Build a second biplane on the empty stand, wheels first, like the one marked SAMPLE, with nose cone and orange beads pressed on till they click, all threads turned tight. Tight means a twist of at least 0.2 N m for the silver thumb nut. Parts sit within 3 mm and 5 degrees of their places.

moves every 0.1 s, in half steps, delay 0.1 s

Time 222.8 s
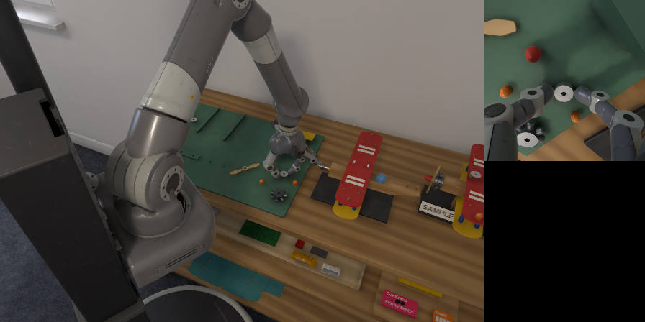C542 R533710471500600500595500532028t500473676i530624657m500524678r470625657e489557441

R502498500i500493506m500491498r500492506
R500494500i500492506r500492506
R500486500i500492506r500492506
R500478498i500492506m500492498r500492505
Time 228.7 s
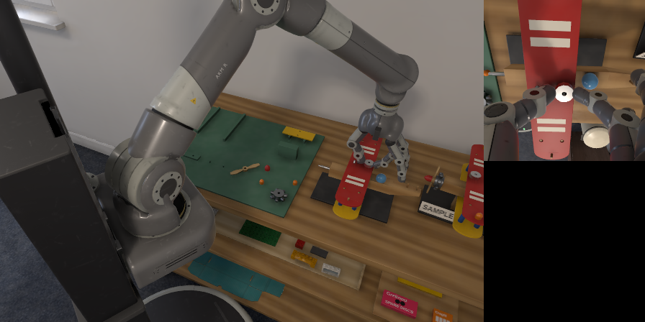C542 R591675446500600500584500446022t500476676i530594676m500521677r470595676e505558431

R498500500500598500500
R498502500500596500500
R500502500500596500500
R500500500500598502500
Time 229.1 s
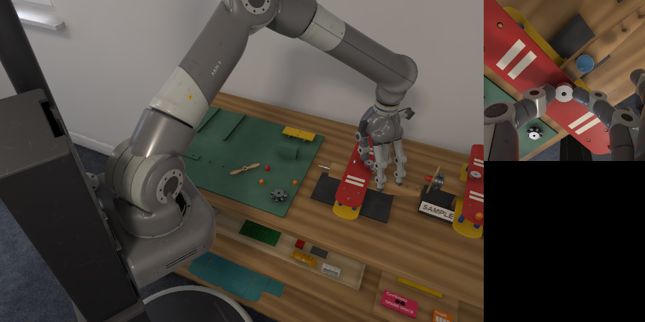C542 R591675446500600500524500403021t500476676i530594676m500521677r470594677e502563438

R500500500500598500500e484536539
R500502502500596500500
R498500502500596500500
R500500502500590500500
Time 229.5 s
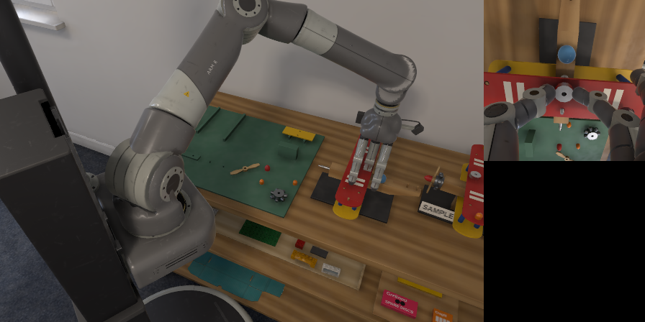C542 R591675445500600500458500409021t500476676i530594676m500521677r470594677e499570446

R500500502498554500500
R500500502500518500500
hold
hold
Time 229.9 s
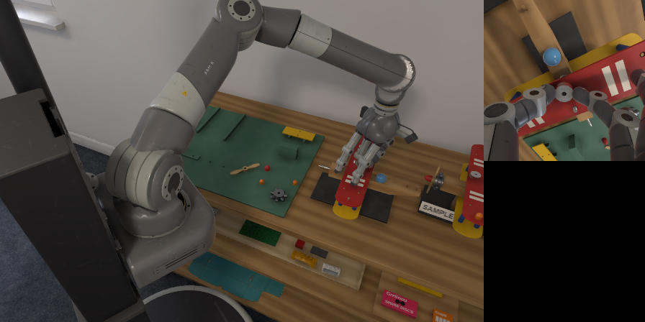C542 R591675446500600500418500443022t500476676i530594676m500521677r470594677e497575450

R500500502500500500500t500505499m500490497
Rt500502499m500497499
R500498502500496500500t500499500m500501500
R500496502500486500500t500498500m500502500
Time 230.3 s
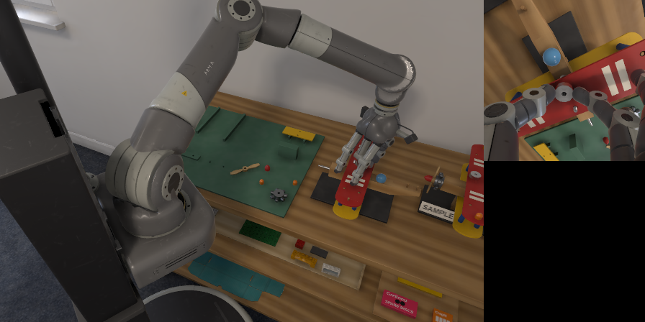C542 R591675446500600500417501444022t500476676i530594676m500521677r470594677e497575450

R500498500500452500500t500498500
R500498498498416500500t500498500
R502498498498402500500i500502499r500502499
R500500500500400500500t500499500i500513494m500501500r500514493
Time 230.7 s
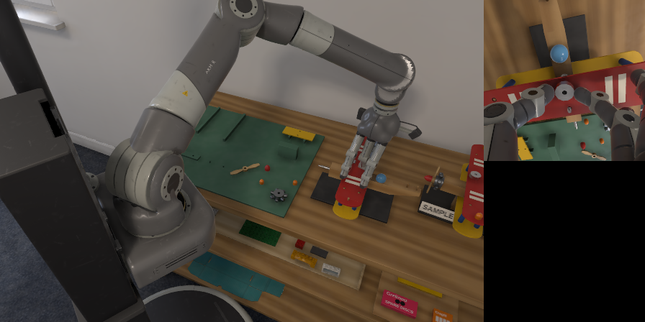C542 R591674446500600500443500418026t500474676i530594676m500523678r470594677e498570447

R500500500500402500500i500517491m500501500r500516491
R500498500500402500500i500513493m500501500r500514492
R500498500500400500500i500511493r500510493e516476469
R500500498500400500500t500499500i500511492r500511492
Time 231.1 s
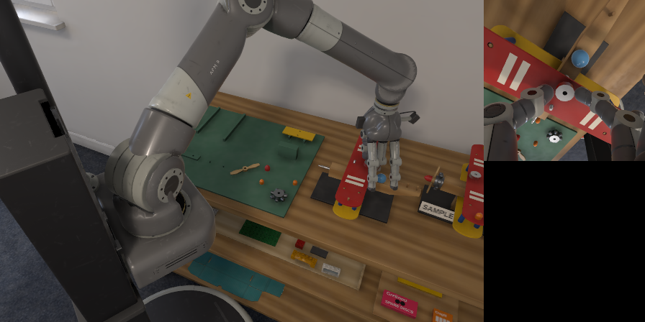C542 R591674446500600500507500400028t500473676i530607670m500524678r470607670e501563439

R500500498500400500500i500511492m500501500r500511492
R500498498500400500500i500509493r500509493
R500500500500402502500i500507495r500507495
R498500500500402502500
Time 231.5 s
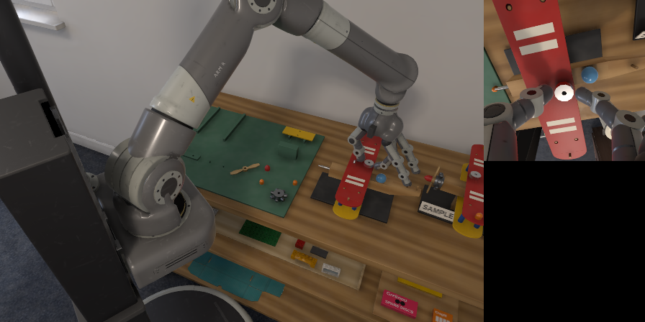C542 R591674446501600500582499442030t500472676i530620661m500525678r470620661e505558431

R500500500500402500500i500502498
R500500500500402500500r500501499
R500498500500402500500
R500500500500400500500i500505496e513490473
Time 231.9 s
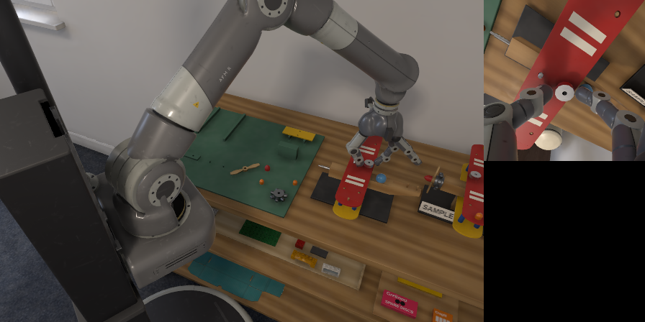C542 R591674446500600500599500516030t500472676i530622660m500525678r470624657e509555424

R500500498500400500500i500505496
R500500500500402500500
R500500500500402500500
R500500500500402502500
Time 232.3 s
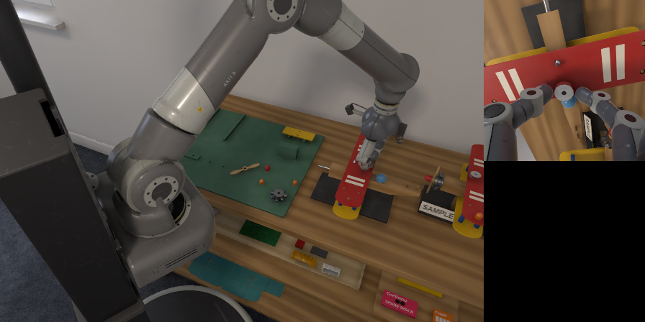C542 R591674446501600500559500581030t500472676i530624658m500525678r470625657e512553417

R500500500500402502500
R500500498500402500500
R500500498500400500500
R500498500500400500500e511500477
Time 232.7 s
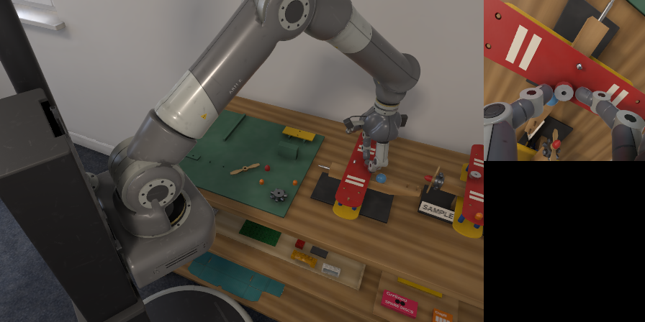C542 R591675446500600500486500599030t500472676i530625657m500525678r470625657e516552410

R500500500500402500500
R500500500500408500500t500504500m500497500
R500502500500440500500t500505500m500496500
R500504500500478500500
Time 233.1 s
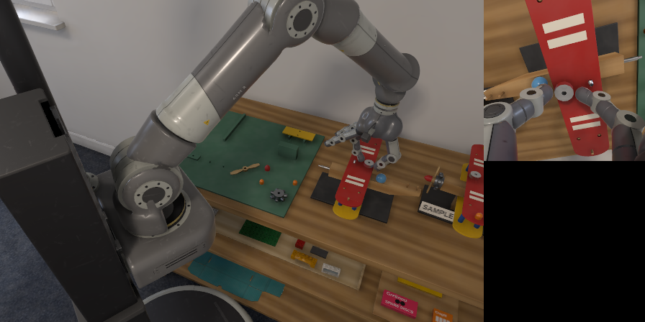C542 R591674446500600500421500562029t500473676i530625657m500525678r470625657e518552404

R500502502500498500500t500505500m500496500
R500500500500514500500t500501500m500499500
R500500500500550500500t500504498i500498501m500494498r500497502
R500502500500586500500t500508497i500494505m500488496r500493506
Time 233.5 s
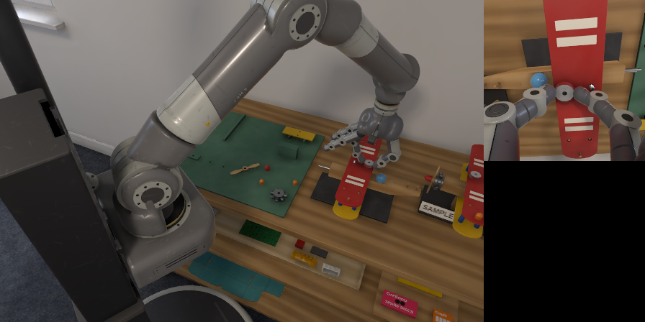C542 R591675446500600500418500557023t500476676i530625657m500522678r470625657e519552404

R500500500500602500500t500510496i500493506m500484494r500493506
R498500500500604500500i500492506r500492506
R500500500500602500500t500510497i500492506r500492506
R500498500500602500500i500492506r500492506e482502533
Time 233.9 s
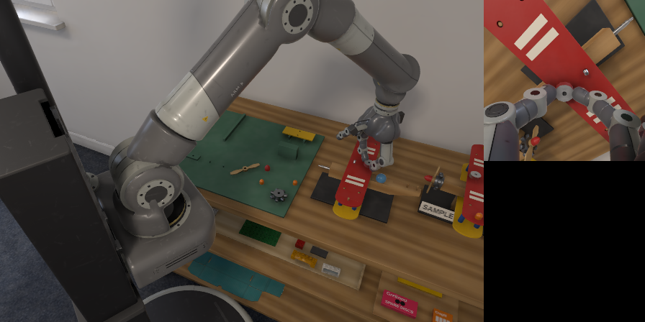C542 R591675446500600500477500597020t500477675i530618662m500521677r470618663e516552409

R498498500500604500500i500492505r500492505
R498500500500602500500i500492505r500492505
R500500500500602500500i500492505r500492505
R500500500500602500500i500492505r500492505
